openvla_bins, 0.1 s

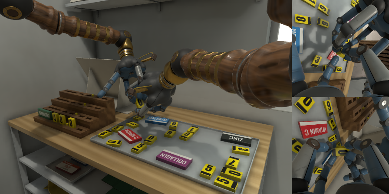R -17 25 783, -45 41 79, 31 -76 57, 41, tips 0 -30 178, 30 -1 178, -2 31 178, -32 1 178. L -34 3 802, 24 91 -35, 46 -42 -78, 20, tips 0 20 178, 146 0 158, 0 -20 179, -144 0 159. Base. Camera 377, -2 -96 -28

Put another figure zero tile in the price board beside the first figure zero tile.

128 128 128 128 128 128 33 128 128 128 128 128 128 128 128 128 128 128 128 129 129 127 128 128 128 20 128 126 128 128 128 128 128 130 128 128 128 128 128 128 128
